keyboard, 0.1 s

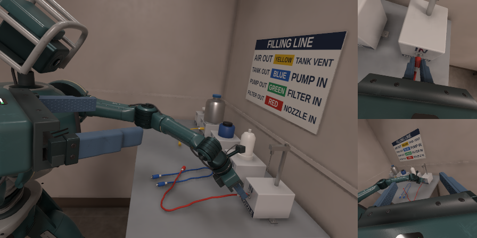R -86 90 273, 71 7 70, 70 8 -71, 110. L 257 431 638, 65 75 8, 13 -1 -99, 15. Base. Camera 495, 3 29 96, 100 -10 0

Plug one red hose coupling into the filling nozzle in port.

L> d4 w1 x15
